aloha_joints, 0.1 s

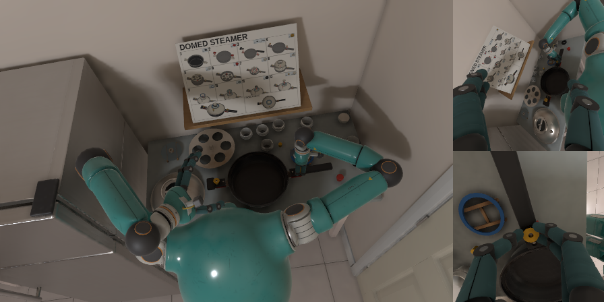R joints 61 92 -47 128 -85 86 66, 350 -326 941, -3 0 -100, -97 24 3, 16, tips 0 -16 145, 12 15 145, -12 20 147. L joints 158 49 -23 118 -68 109 -48, 103 9 1434, 70 -55 -45, -67 -29 -68, 126, tips 0 75 145, 12 -74 147, -12 -74 147. Torso joints 465. Base. Camera -279 -93 2178, 53 5 -85, -11 -99 -12
[2.763, 0.851, -0.409, 2.063, -1.183, 1.903, -0.829, 1.00, 0.000, 0.075, 0.145, 0.012, -0.074, 0.147, -0.012, -0.074, 0.147, 1.058, 1.613, -0.816, 2.229, -1.481, 1.494, 1.151, 0.13, 0.000, -0.016, 0.145, 0.012, 0.015, 0.145, -0.012, 0.020, 0.147, 0.465, 0.000, 0.000, 0.000]

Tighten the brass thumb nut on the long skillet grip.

[2.762, 0.852, -0.408, 2.064, -1.182, 1.903, -0.829, 1.00, 0.000, 0.075, 0.145, 0.012, -0.074, 0.147, -0.012, -0.074, 0.147, 1.060, 1.611, -0.816, 2.228, -1.481, 1.497, 1.164, 0.14, 0.000, -0.018, 0.145, 0.012, 0.017, 0.145, -0.012, 0.022, 0.147, 0.465, 0.000, 0.000, 0.000]
